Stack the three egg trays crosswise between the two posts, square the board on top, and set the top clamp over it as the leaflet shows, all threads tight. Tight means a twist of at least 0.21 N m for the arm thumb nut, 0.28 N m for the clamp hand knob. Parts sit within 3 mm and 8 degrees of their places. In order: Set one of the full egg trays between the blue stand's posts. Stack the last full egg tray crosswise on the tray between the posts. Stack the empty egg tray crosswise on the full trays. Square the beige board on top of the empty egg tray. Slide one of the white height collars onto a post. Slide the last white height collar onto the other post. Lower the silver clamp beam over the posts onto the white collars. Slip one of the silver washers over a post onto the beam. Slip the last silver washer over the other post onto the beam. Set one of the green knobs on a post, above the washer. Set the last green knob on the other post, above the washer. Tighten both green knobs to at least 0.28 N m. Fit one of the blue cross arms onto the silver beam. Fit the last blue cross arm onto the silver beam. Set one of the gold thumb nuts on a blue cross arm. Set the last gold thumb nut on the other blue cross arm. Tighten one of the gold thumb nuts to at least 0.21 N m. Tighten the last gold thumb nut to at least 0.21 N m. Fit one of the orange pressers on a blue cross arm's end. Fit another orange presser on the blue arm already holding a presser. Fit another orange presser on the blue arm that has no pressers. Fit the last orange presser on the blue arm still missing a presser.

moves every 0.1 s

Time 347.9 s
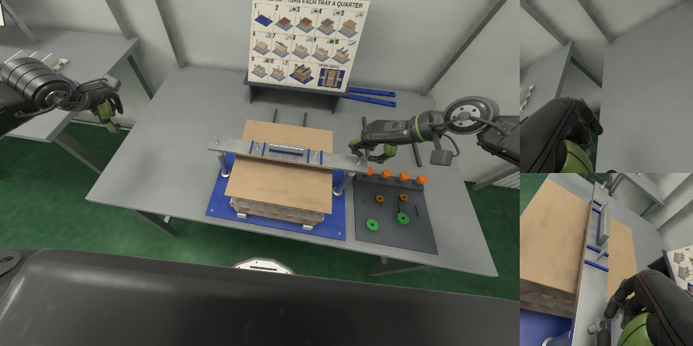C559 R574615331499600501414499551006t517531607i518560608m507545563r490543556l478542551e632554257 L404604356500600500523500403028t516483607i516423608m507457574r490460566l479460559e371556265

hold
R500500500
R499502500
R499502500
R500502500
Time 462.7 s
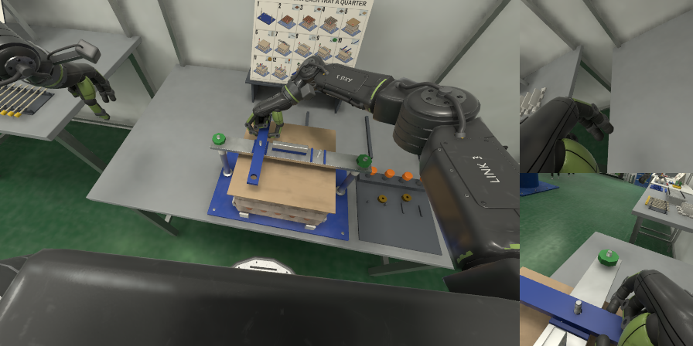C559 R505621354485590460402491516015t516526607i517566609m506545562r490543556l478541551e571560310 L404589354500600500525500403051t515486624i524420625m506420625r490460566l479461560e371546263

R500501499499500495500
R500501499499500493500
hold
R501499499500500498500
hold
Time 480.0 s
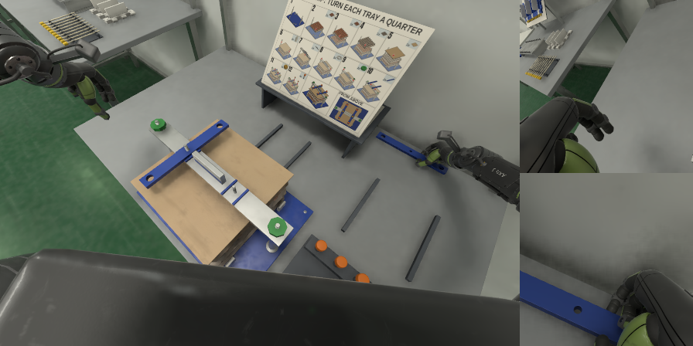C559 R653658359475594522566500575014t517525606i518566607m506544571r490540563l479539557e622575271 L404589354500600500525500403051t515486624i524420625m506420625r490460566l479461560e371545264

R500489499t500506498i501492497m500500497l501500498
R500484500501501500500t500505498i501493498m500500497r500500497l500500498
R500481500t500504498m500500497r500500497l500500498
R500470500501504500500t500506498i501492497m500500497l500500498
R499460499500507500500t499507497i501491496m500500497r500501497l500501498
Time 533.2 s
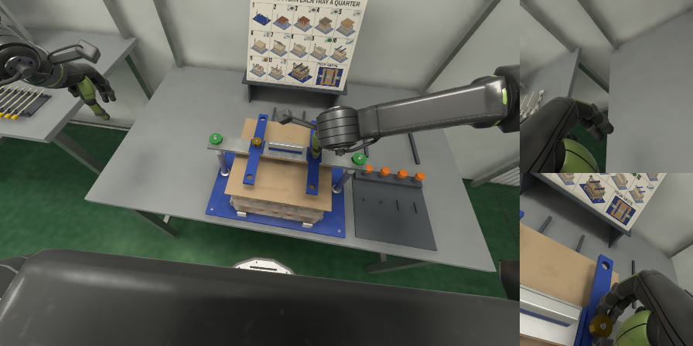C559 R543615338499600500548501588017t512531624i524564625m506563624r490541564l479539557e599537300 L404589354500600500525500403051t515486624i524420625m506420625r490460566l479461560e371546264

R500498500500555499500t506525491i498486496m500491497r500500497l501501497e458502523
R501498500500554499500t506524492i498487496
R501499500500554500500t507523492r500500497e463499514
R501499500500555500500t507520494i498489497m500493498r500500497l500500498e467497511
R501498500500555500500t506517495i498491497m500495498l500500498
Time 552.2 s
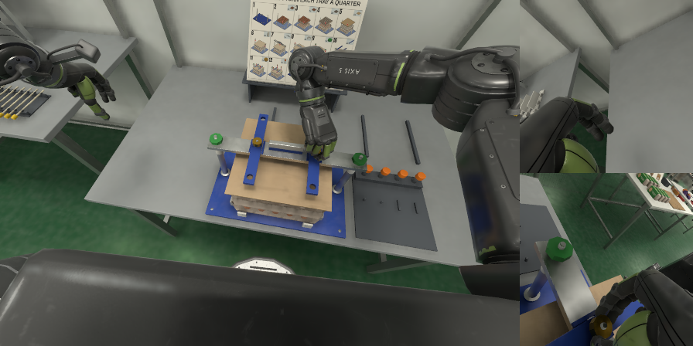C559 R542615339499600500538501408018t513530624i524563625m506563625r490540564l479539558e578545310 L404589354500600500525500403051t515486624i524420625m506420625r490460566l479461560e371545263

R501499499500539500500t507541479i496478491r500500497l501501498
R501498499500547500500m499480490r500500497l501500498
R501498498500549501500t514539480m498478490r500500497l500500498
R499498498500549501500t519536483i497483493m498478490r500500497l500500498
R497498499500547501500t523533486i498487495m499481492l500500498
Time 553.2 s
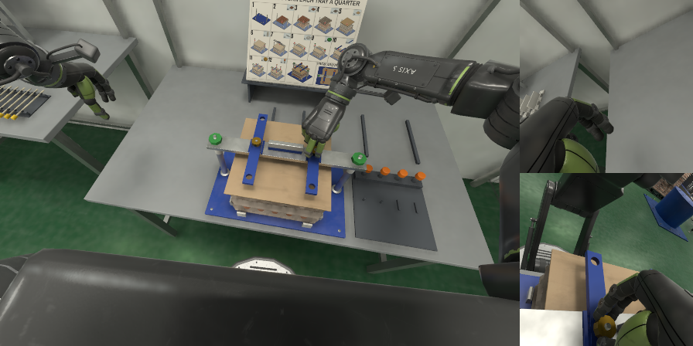C559 R543615338500600499437500423016t508532623i525558624m505566626r490541557l479541552e596547302 L404589354500600500525500403051t515486624i524420625m506420625r490460566l479461560e371545263

Rt514516495i498495498m500487495 L501499498500499500500t500495500i500505500m500505500
Rt505505499i499498500m500496499r501500500 L505500498500494500500
R496497499t499499500i500501500m500501500l500499501 L512501498500487500500i500505500m500505500
Rt500497500i500503500m500503500 L523503497500477500500t499500500i500501500m500501500
R497496500t501496500i500505500m500506500 L532504496500467500500t500490499i499505499m500505499r500500499l500500499
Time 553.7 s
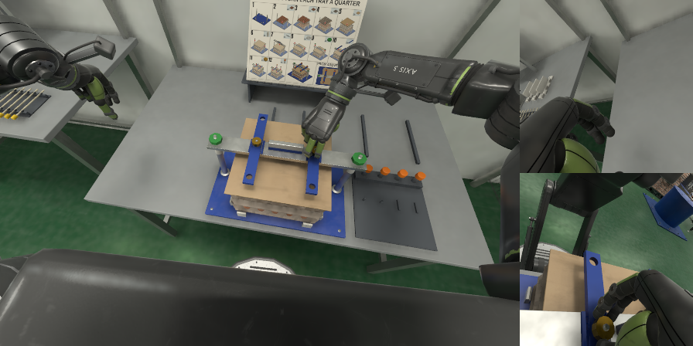C559 R543615338499600500436500423021t507528623i526561625m505567626r491542557l478541552e596547302 L409590353500600500543500410041t515482624i524425626m506426625r490460566l479461560e373543270

R499492500t505490500i499512500m500509500r499500503l500500502 L539505496500460500500t500498500i500502500m500501500r500499500l501500500e527481557
R501486499t506491501i499514500m500505500r499499504l500500503 L543506496500456500500t501490499i499506499m500506499r500500499l500500499e539480565
R503478499500502500500t506494501i498509500r499499507l500499503 L544506495500455501500t500503500i500499500m500498500r500500501l500500501e547485564
R506472499500506500500t504499501 L545507494499454500500e555482559
R522477501500515500500i499499500m501499499r500500504l501498503 L545506494499454500500t499505501e559477550
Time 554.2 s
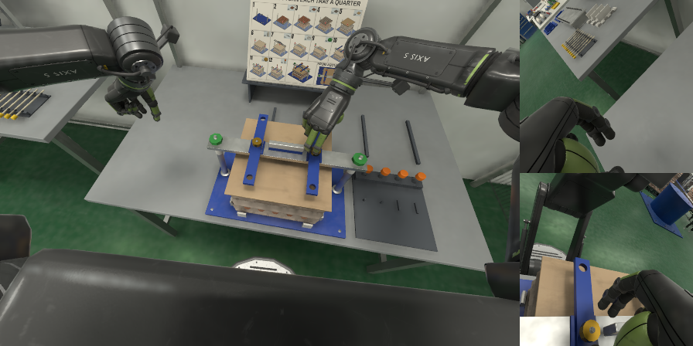C559 R543606338499600500433500426040t514519624i524575625m506574626r490540563l478540555e598542300 L432594351501600500595500469035t515478624i523428625m506428625r490460566l478461560e393534300

R541487504500522500500r500500502l501499503 L543505494499454500500e562474540
R555497507500526500500i500499501r500500502l501499503 L544506494499454500500e563476532
R560505508500526500500 L544505495500454500500e555490525
R561509509500525500500l500500502 L544505495500454500500e546506521
R559512508500525500500 L542507495500455500500e537515517
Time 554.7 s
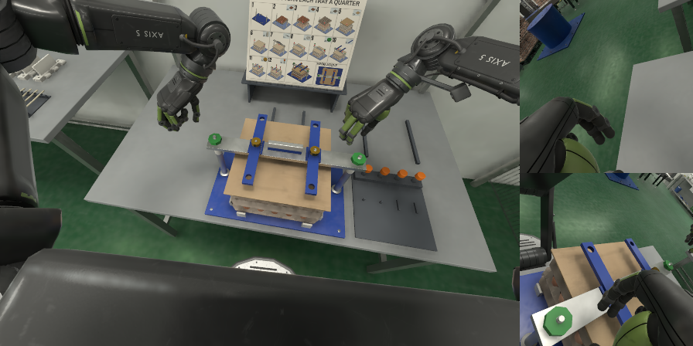C559 R570605343499600500407499463038t515520625i524573626m506573625r490540566l479539559e614542287 L454597349499600501585500552038t515480625i523427625m506426625r490460566l478461560e422527317

R557516508500526500500 L541507495500455499500e532517514
R554521508500527500500 L541507495500455499500
R547533507500529500500 L541507495500454499500
R537543506500530500500 L541507495500454499500
R522553503500529499500e505519492 L541507495500454498500
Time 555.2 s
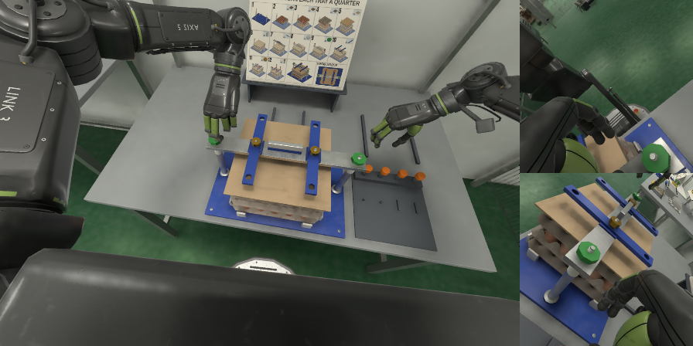C559 R598621347498600500401498516038t515520625i524573626m507573625r490540566l478539560e622550276 L478601346498600500517500599038t515480625i523427625m506426625r490460566l478461560e435535322

R507556501500526499500 L541506495501455498500
R499552499500522499500 L537506496501457499500
R497545499501517500500 L533506496500462499500
R496531499501510500500 L522507497500475498500
R497520499 L511508498501486498500
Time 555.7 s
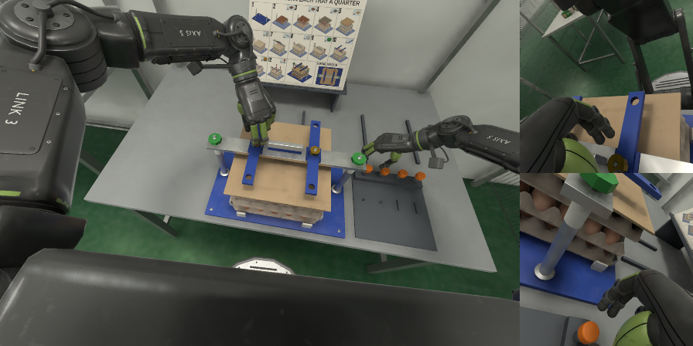C559 R601647347499600499413499550038t515520625i524573626m507573625r490540566l478539560e623560275 L497605345499600499450500587038t515480625i523427625m506426625r490460566l478461560e434538322

R498509500 L503506499
L500502500501498499500
R498498499501500500500 L499499500
hold
hold
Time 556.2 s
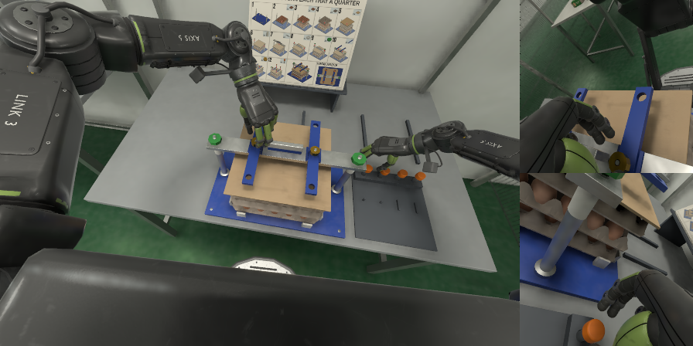C559 R601650347499600500414499550038t515520625i524573626m507573625r490540566l478539560e622562275 L498607345500600500445500583038t515480625i523427625m506426625r490460566l478461560e433538322

hold
hold
R498498500
R497498500 L498499499
hold
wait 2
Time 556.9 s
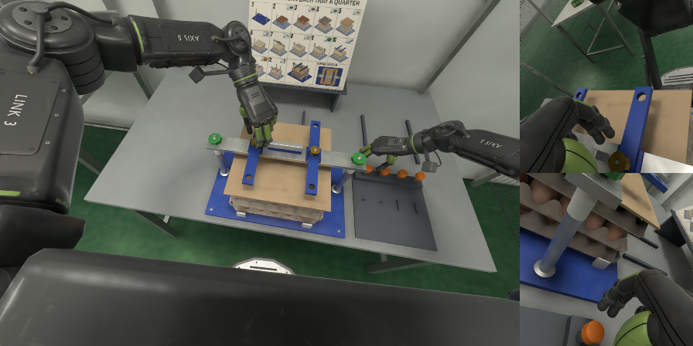C559 R600650347499600500414499550038t515520625i524573626m507573625r490540566l478539560e622562275 L498607345500600500445500583038t515480625i523427625m506426625r490460566l478461560e433538322

R499498499 L500504502t500495499i500501500m500501500r500500499l501500499
L501510504t501486497i500505499m500505499r500500498l501500498
L500513502t501494499i500501500m500502500r500500499l500500499
L499512500t501487497i500506499m500506498r500500498l500500498
L499507499t499507502i500499501m500500501r500500501l500500501
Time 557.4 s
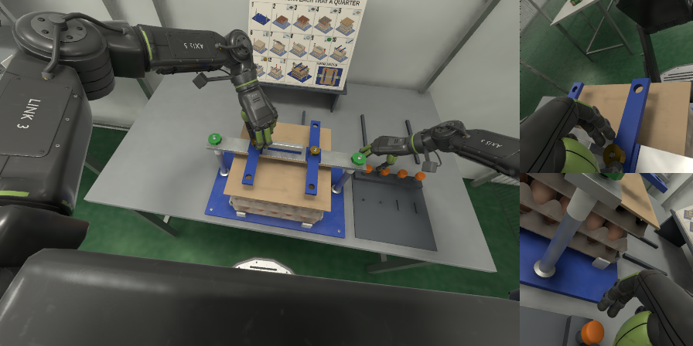C559 R600650347499600500414499550038t515520625i524573626m507573625r490540566l478539560e622562275 L498612346500600501445500583026t516471623i523430625m506430624r490460565l479461559e434542322

Lt499508502
Lt499509502
Lt500504500
L499499499t501500500
Lt500499500
Lt500494500i500505500m500505500
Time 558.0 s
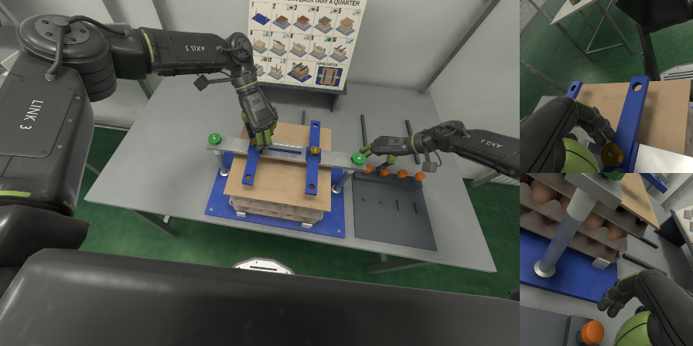C559 R600650347499600500414499550038t515520625i524573626m507573625r490540566l478539560e622562275 L498613346500600501445500583033t515478625i523429625m506430625r490460566l479461560e435542323

L499500499500501500500t500494500
L499500499500514500500t500494500i500505500m500505500
L499500499500535500500t500495500i500505500m500505500
L499499499500549500500t500492498i500504499m500504499
L500499498500553500500t502476491i499511496m500511495r500500498l500500498
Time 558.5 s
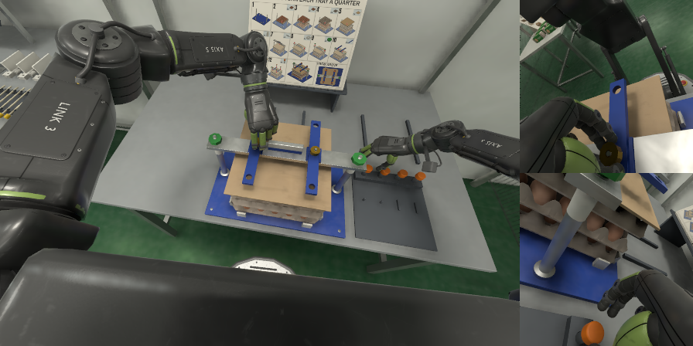C559 R600650347499600500414499550038t515520625i524573626m507573625r490540566l478539560e622562275 L498613346500600500485500599021t516472625i524436626m506435626r490460566l479461560e446544324

L500499498500555500500t503464483i498517493m500517491r500500497l501500497
L499499498500555500500t502468486i498514495m500515493
L499498498501554500500t501468486i497515495m499515493r500500497l501499497
L499498497501554501500t501470487i497514495r500500497
L499498498500554501500t500472489i498513496m499514494l500500498
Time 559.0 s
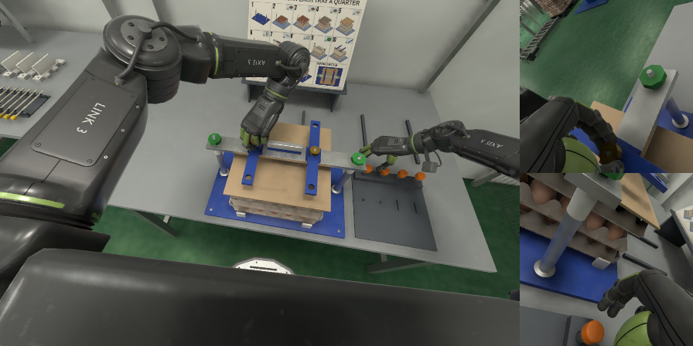C559 R600650347499600500414499550038t515520625i524573626m507573625r490540566l478539560e622562275 L498614346500600501576499565018t517470624i523437625m506437625r490460562l479460556e461542322

L499498498500555500500t499475490i499512496m500512495r500500497l500500498
L498498498500555500500t499478492i499510497m500511496l500500498
L498498498500555500500t498480493i498509497m499510496r500499497l500499498
L498498498500555500500t498482494i498508497m499509496l500499498e483485500
L498498498500554500500t498484495i498507498m500508497r500499498
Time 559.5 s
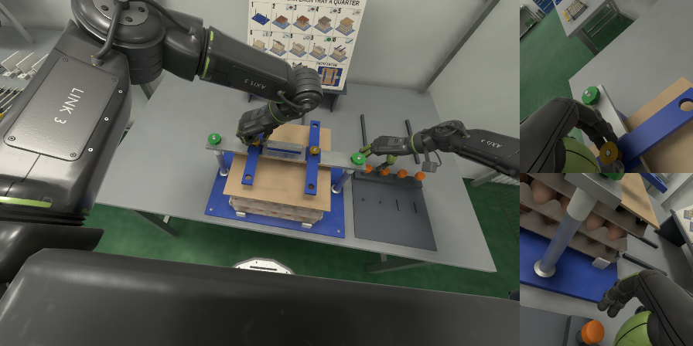C559 R600650347499600500414499550038t515520625i524573626m507573625r490540566l478539560e622562275 L498614346500600500595500469018t517470624i524437625m506436625r490459558l479459553e456533322

L498498498500555500500i499507498r500499499l500499498e469493501
L498498498500555499500t498480493i499509497m500510496r500499499e460501501
L498498498500554499500t498478492i499510497e453504499
L498498499501555499500m499511495r499499499
L498497499501554499500t499477492i498510497m499512495r499499499
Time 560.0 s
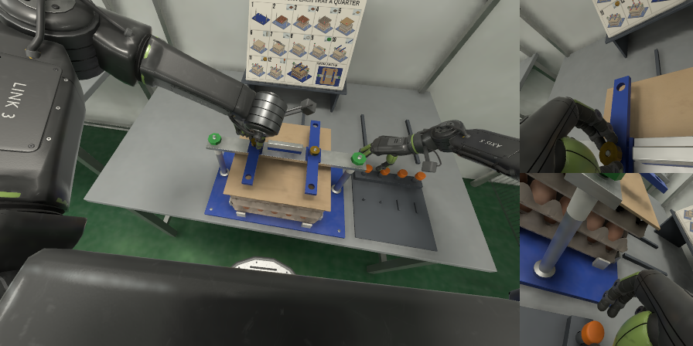C559 R600650347499600500414499550038t515520625i524573626m507573625r490540566l478539560e622562275 L498614346500600500524500403018t516470624i524437625m506436625r490458556l478458551e436531321

L498497498500555499500r500498499
L498497499500554499500
L498497499500554499500e467490486
L498497499501543499500
L498497499501522498500t499479492i499509497m500511495
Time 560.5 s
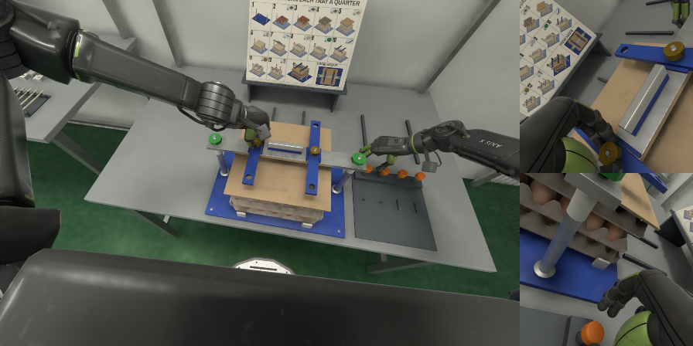C559 R600650347499600500414499550038t515520625i524573626m507573625r490540566l478539560e622562275 L499614346499600500435499424018t516470624i524437625m506436625r490457556l478458551e418528315

hold
L499497499500501499500
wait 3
Lt500478492i498510497m500512495
L499496499
L499495499
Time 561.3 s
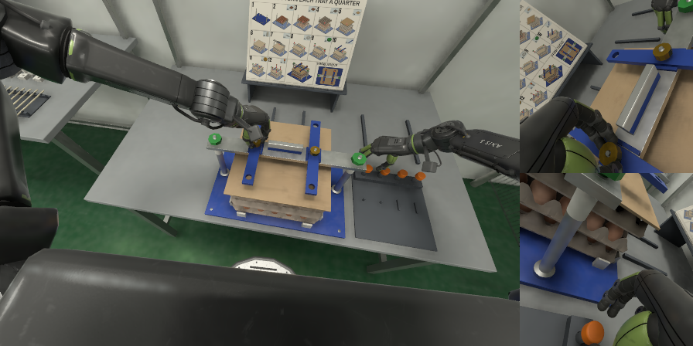C559 R600650347499600500414499550038t515520625i524573626m507573625r490540566l478539560e622562275 L498614346500600500431500427018t515470624i524437625m506436625r490457556l478458551e416527314

hold
hold
L499496499500499500500t500487496i499506498m500507497
L499496499500495500500t500498500i500501500m500501500e499505501
L499496499500479500500t500502500i500498500m500498500e503515505
L499496499500462500500t500503500i500496500m500496500e513513509
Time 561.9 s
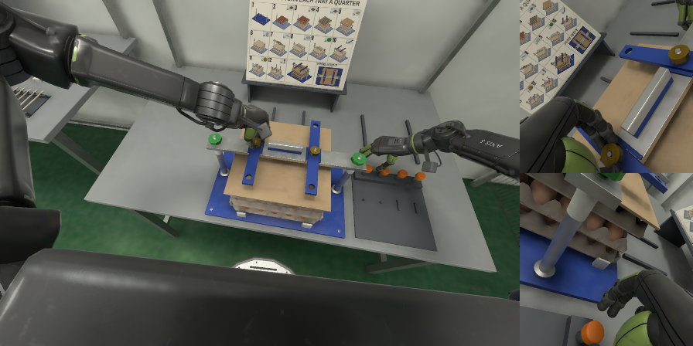C559 R600650347499600500414499550038t515520625i524573626m507573625r490540566l478539560e622562275 L499613346500600500449500414022t515472624i524436625m506434626r490457556l478458551e416530315

L499498499500453501500t500504500i500495500m500496500
L500500499500448501500t500503500
L500497499500447501500r500501502l500501501
L499493498500446501500t500501500i500499500r500502504l500501503
L498493498499446501500i500499500r500504505l501502506
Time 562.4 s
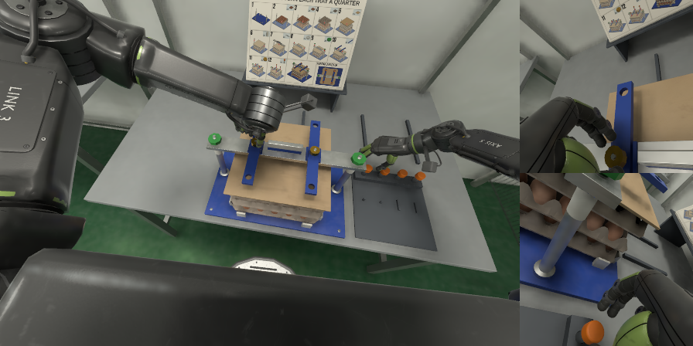C559 R600650348499600500414499550038t515520625i524573626m507573625r490540566l478539560e622562275 L498610347501600501543500410029t515475624i524431625m506431626r490458558l478459552e435534322

L498496498499445501500t500501500r500502506e545503504
L499499498499446501500r500501503l500501502
L499500498500446501500r500500502l500500502
L498501498499446501500r500500502l500501502e532506499
L498501499499447500500e528502498
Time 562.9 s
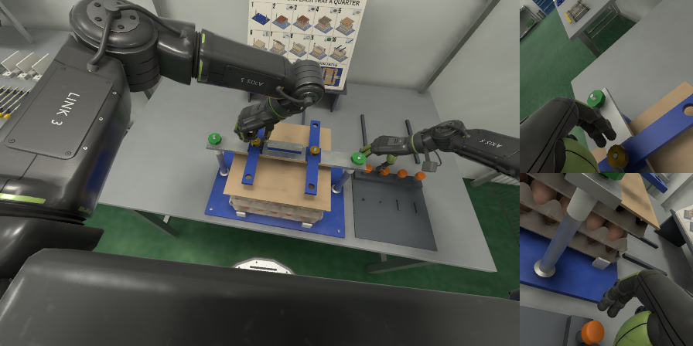C559 R600650347499600500414499550038t515520625i524573626m507573625r490540566l478539560e622562275 L498610346500600500599500489030t515476624i524431625m506431626r490460564l478461558e454538323

L499501499500446500500r500500502l500500502
L499505498500447500500r500500502
L499506499500447500500
L498506499500446500500
L498504499500446500500
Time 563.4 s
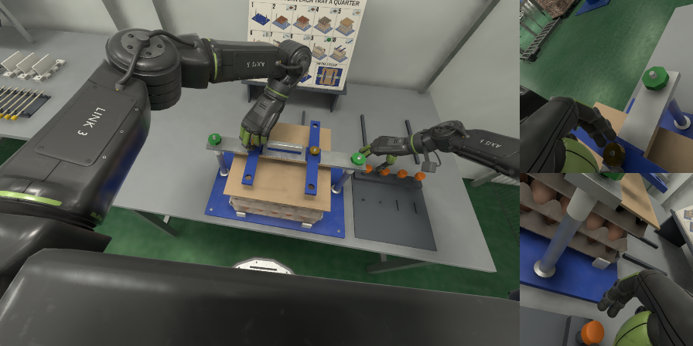C559 R600650347499600500414499550038t515520625i524573626m507573625r490540566l478539560e622562275 L498613346500600500562500579030t515476624i524431625m506431626r490460566l478461559e459547323

L498501499500447500500
L498499499500447500500
L498498499501446500500
L498499499501446500500
L498499499500447500500
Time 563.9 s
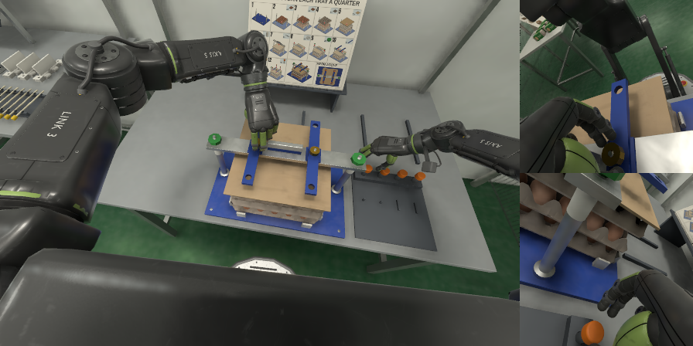C559 R600650347499600500414499550038t515520625i524573626m507573625r490540566l478539560e622562275 L498613346499600500466499594030t515476624i524431625m506431626r490460566l478461559e442550323

L499498498500463499500
L499498498500484499500
hold
L500499499
hold
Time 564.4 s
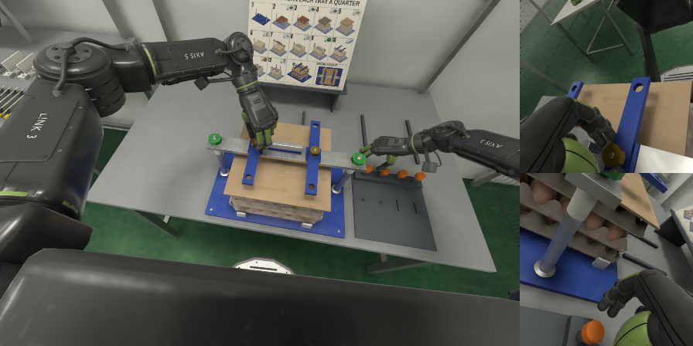C559 R600650347499600500414499550038t515520625i524573626m507573625r490540566l478539560e622562275 L498613346500600500445500583030t515476624i524431625m506431626r490460566l478461559e432550322

hold
hold
L498501499
L498501499
hold
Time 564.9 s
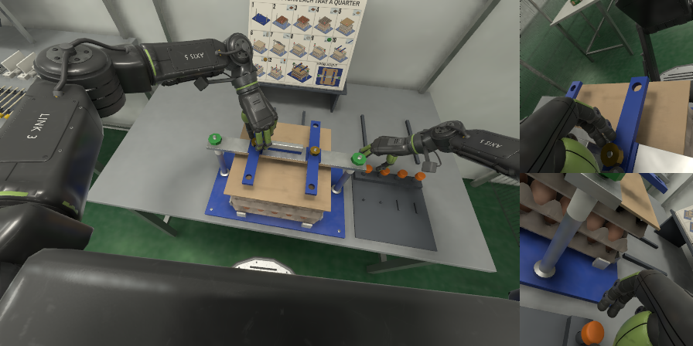C559 R600650347499600500414499550038t515520625i524573626m507573625r490540566l478539560e622562275 L498613346500600500445500583030t515476624i524431625m506431626r490460566l478461559e432551322

hold
Lt500495500i500505500m500506499
L499500499501505500500
L499500499501524500500i500505500m500506500
L499500499500543500500t500501500i500501500m500500501
L499500499500552500500t501487496i499506498m500506497r500500499l501500499
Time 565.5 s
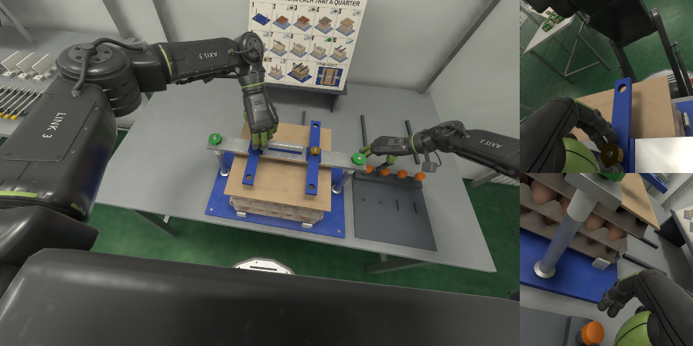C559 R600650347499600500414499550038t515520625i524573626m507573625r490540566l478539560e622562275 L498614346500600500476500597023t515473624i524435626m506435626r490460566l478461559e442551324

L499500499500554500500t503473490i498513495m500512494r500500497l501500497
L498499499500554500500t504461482i497519492m499519490
L498498499501554500500t504462482i497519493r500500497
L498498499501554500500t503464484i497518494m499518492r500500497l501500498e521485497
L498498499501554500500t502472489i497514496m500514494l501499498e515476497
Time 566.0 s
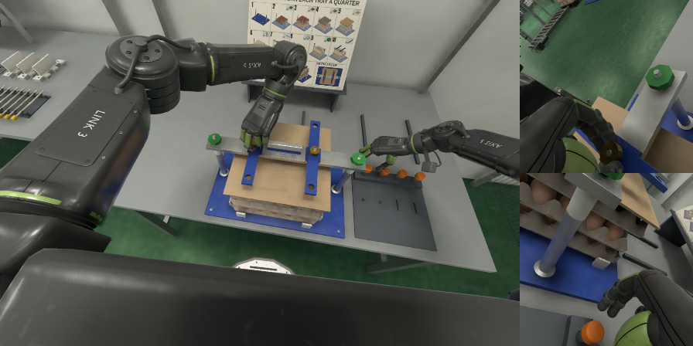C559 R600650347499600500414499550038t515520625i524573626m507573625r490540566l478539560e622562275 L498614346501600500570499571017t515469624i525437625m505437624r491460562l479461556e458547323

L498498499500554501500t502473490i497513496m500513495r500500497l500499498
L498498499500553501500t503474490i497512496m501512495r500500497l500500498
L498499499500553500500t503476491i498511496m501511495l500500498
L498499499500554499500t502480493i498509497m501509496r499499498l500499498
L498498499500553500500t501483495i499507498m500508497
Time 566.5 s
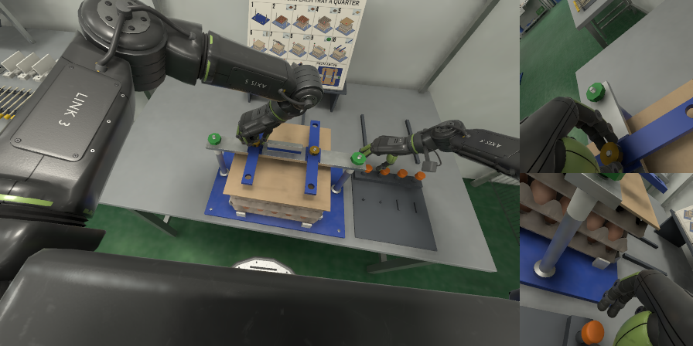C559 R600650348499600500414499550038t515520625i524573626m507573625r490540566l478539560e622562275 L498614347500600500598500478018t515471624i524437625m506436625r491460558l479460553e456536322

L499498499500554500500t501484495i499506498r499499499l500499499
L499499499500553500500m500507497r500499499l500499499e471488499
L499498499500553499500t500483495e461495499
L499498499500553499500t500480493i498509497m500509496r500499499
L499498499500554499500t501478493i498510497m499511496r500499499
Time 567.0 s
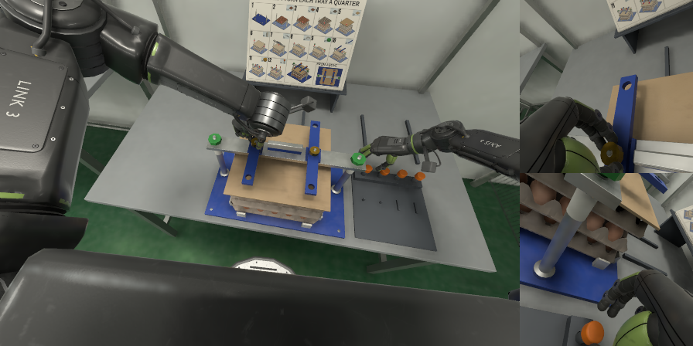C559 R600650348499600500414499550038t515520625i524573626m507573625r490540566l478539560e622562275 L498614346500600500533500406019t516471624i524437625m506436625r490459557l478458551e439530321

L499498499500554499500t501477492i498511497
L499498499500554499500t501476491i498511496m499511495r500498499e458492487
L499498499500554499500m500511495
L499498499500549499500t500478492
L499498499500531498500
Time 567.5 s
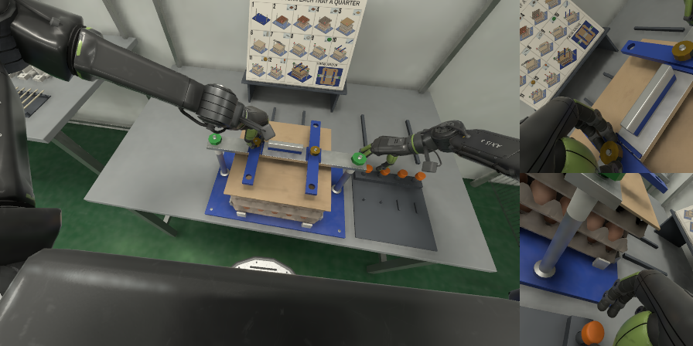C559 R600650347499600500414499550038t515520625i524573626m507573625r490540566l478539560e622562275 L498614346499600500439499421018t516469624i524436625m505436625r490457556l478458551e419525315

L500497499500511498500t501477492i498513496m500512495
Lt501477491
Lt501480493i498511497m501511496
Lt500488496i499507498m501507497
Lt500496499i499502499m500502499
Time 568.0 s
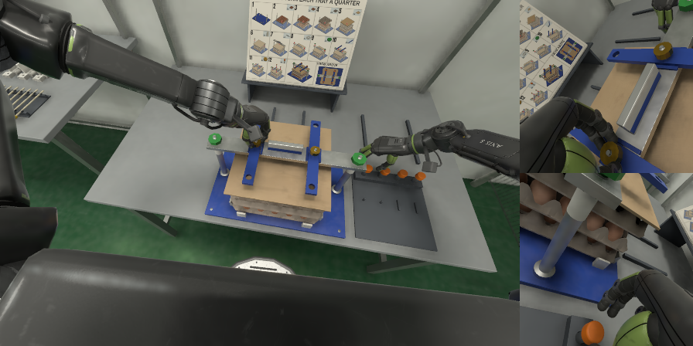C559 R600650347499600500414499550038t515520625i524573626m507573625r490540566l478539560e622562275 L498614346500600500431500427019t515470624i524436625m506436625r490457556l478458551e418525314

L500498499500495500500t500501500i500499500m499499500e499506502
L499498499500479500500t501502500i500497500m499497500e501516505
L499498499500462500500t501503500i500495500m500496500
L499499499500452500500t501503500
L499499500500448500500i500498500e540506514
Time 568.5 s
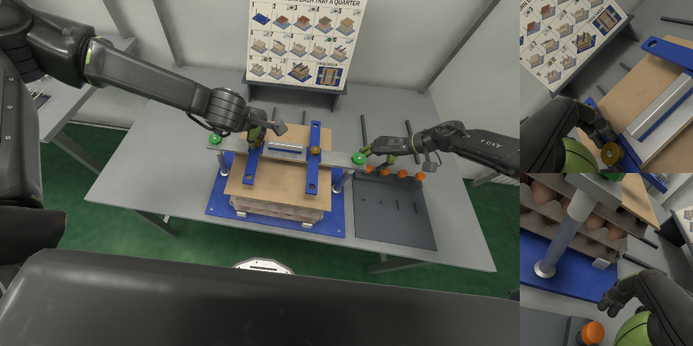C559 R600650348499600500414499550038t515520625i524573626m507573625r490540566l478539560e622562275 L499613346501600500474500404027t515474624i524432625m505431625r490457556l478458551e423531318

L499496500500446501500r500501502l500501501
L499492500500446501500t500501500r500502504l501502503
L499493499500445501500t500501500i500499500m501499500r500504505l500502506
L498495498499445501500r500502506e543509505
L498498498499446501500r500500504e539507502
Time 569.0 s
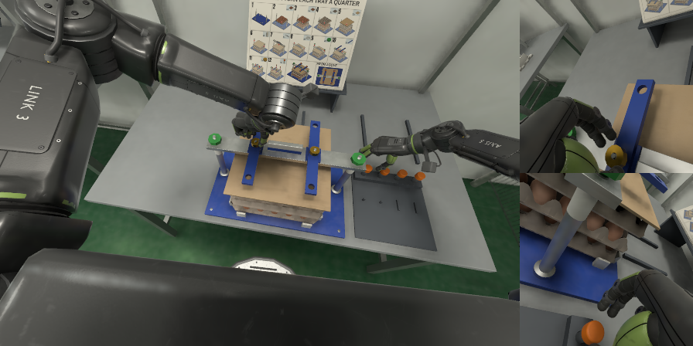C559 R600650348499600500414499550038t515520625i524573626m507573625r490540566l478539560e622562275 L498611347501600501568500427030t515475624i524430625m506430625r490460561l478461556e445534323

L499499499500446501500r500499503l500500502
L499500499499446501500r500500502
L499499499499446500500r500500502l501500502e524511499
L498502499500446500500r500500502e523505498
L498504499500446500500
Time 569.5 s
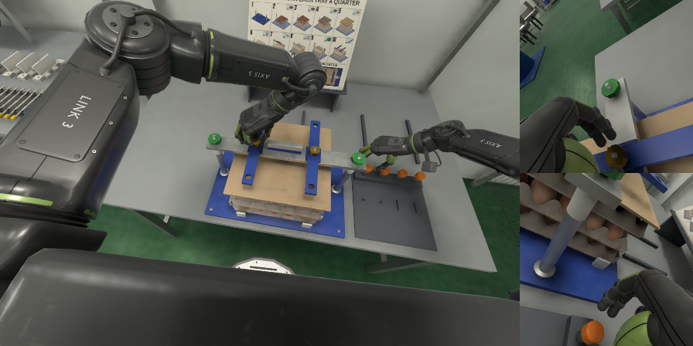C559 R600650347499600500414499550038t515520625i524573626m507573625r490540566l478539560e622562275 L498611346500600500598500520030t515476624i524430625m506430625r490460565l479461559e459539322

L499506499500447500500
L498506499500447500500
L498503499500448500500
L498501499500447500500
L498500499500446500500
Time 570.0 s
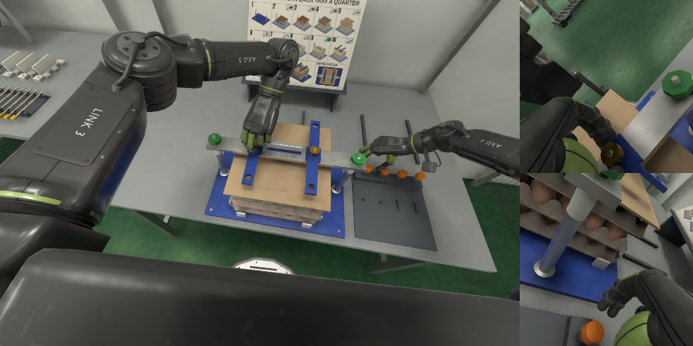C559 R600650347499600500414499550038t515520625i524573626m507573625r490540566l478539560e622562275 L498614346500600500535500594030t515476624i524430625m506430625r490459566l479460559e455548323

L498499499500447500500
L498498499501446500500
L499498499501447499500
L499498498500462499500
L499498498500484499500
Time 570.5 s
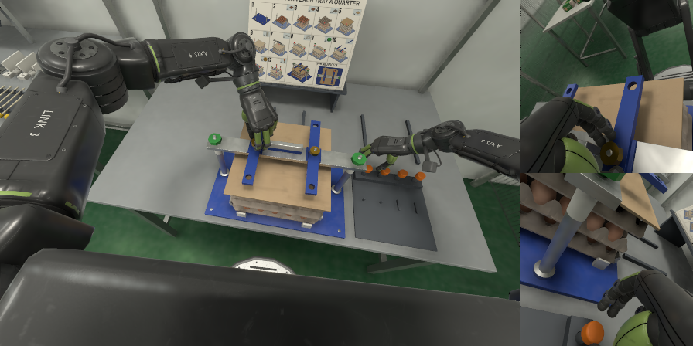C559 R600650347499600500414499550038t515520625i524573626m507573625r490540566l478539560e622562275 L498614346499600500447500585030t515476624i524430625m506430625r490459566l479460559e434549323

hold
hold
hold
hold
L497500499500501500500t500496500i499504500m500505500
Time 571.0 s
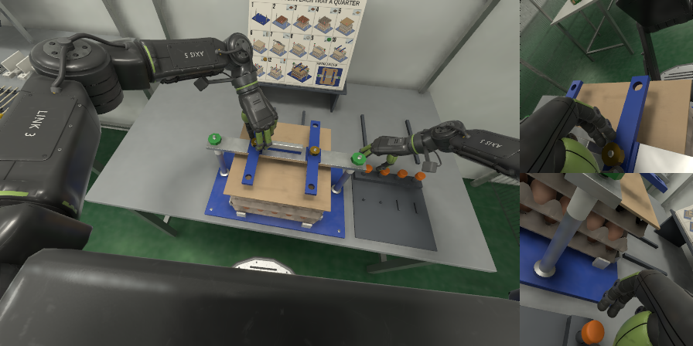C559 R600650347499600500414499550038t515520625i524573626m507573625r490540566l478539560e622562275 L498613346500600500445500583030t515476624i524430625m506430625r490459566l479460559e433549322

L497501499500505500500
L499501499501524500500i500504500m500505500
L500500499501544500500t500497500i500504500m500501499
L500500499500553500500t500501500i500499500
L499499499500554500500t501485496i499507498m500508497r500500499l500500499
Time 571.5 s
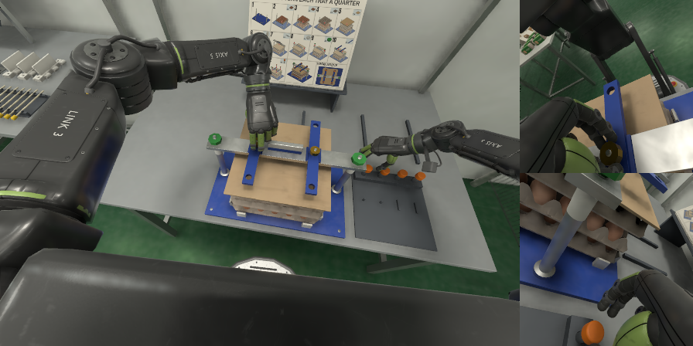C559 R600650347499600500414499550038t515520625i524573626m507573625r490540566l478539560e622562275 L498614346501600500496500600023t515472624i524434625m506434625r490459566l479460559e447550324

L498499499501554500500t503470488i498515495m499516494r500500497l500500497
L497498499501554501500t505460480i497521492m499520491
L498498498501554501500t504461481r500500497
L498498498500554501500t503466485i498516495m500517493r500500497l501499498e513484497
L498498498500554500500t501471487i498513495m500514494l501499498
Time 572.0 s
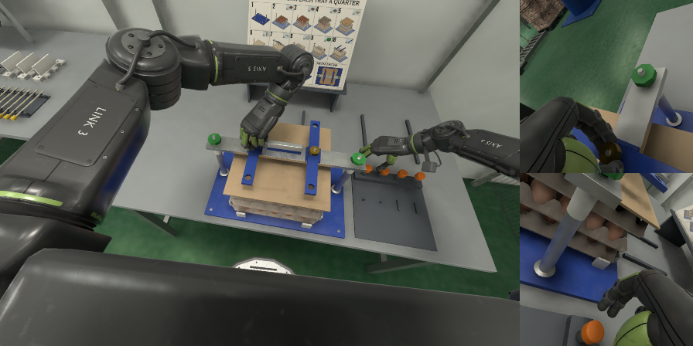C559 R600650347499600500414499550038t515520625i524573626m507573625r490540566l478539560e622562275 L498614346500600500583500556017t517470624i523437625m505437624r490460562l479460556e459545322

L498498499500554500500t501470487r500500497l501499498
L498498499501554500500t500472489i498512496m500513495r500500497l500500498
L497498499501553500500t499476491i499510497m501511496l500500498
L497498499500554500500t499478492i499509497m501510496r499499497l500500498
L497498499500554500500t498480493i499508497m500509496l500500498
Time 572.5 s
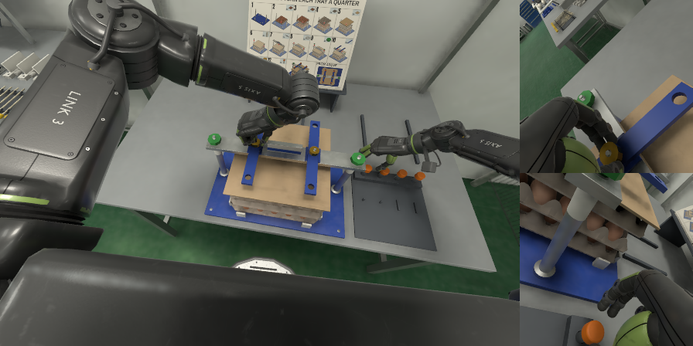C559 R600650347499600500414499550038t515520625i524573626m507573625r490540566l478539560e621562275 L498614346500600500591500459018t516470624i523437625m506437625r490459558l479459553e453535322

L498499499500553499500t498482494i499507498m500508497l500499498e469489499
L498498499500553499500t498483494i499506498m500507497r500499499e462494498
L498498499500554499500t498481494i499507498m500508497r500498499l500499499
L498498499501554499500t499478492i499508497m499510496
L498498499501554499500t499476491i499510497m499511496
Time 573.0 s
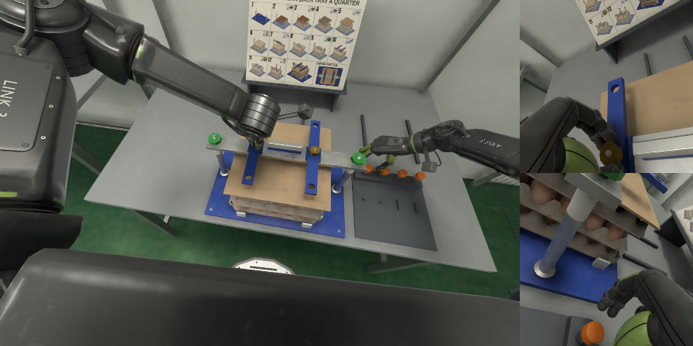C559 R600650348499600500414499550038t515520625i524573626m507573625r490540566l478539560e622562275 L498614347499600500513500401019t516471624i524437625m506436625r490457556l478458551e434530321

L498498499500554499500
L498498499500554499500t499474490m500512495
L498498499500550499500i498511497e477486488
L498497499500531498500t499476491
hold
